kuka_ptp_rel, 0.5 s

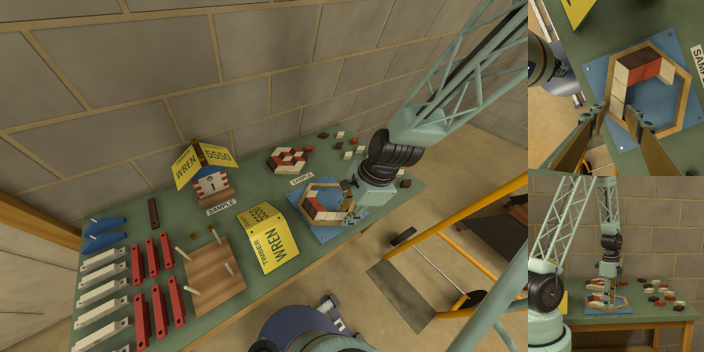R joints -19 26 141 -1 13 80, 483 154 52, 0 0 -100, 86 51 0, 46. Torso joints 47. Base. Camera 45 250 671, 54 34 -77, 53 -85 0

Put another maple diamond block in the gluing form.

PTP_REL {A1 0.27, A2 -1.98, A3 -2.62, A4 0.30, A5 4.55, A6 -3.07}
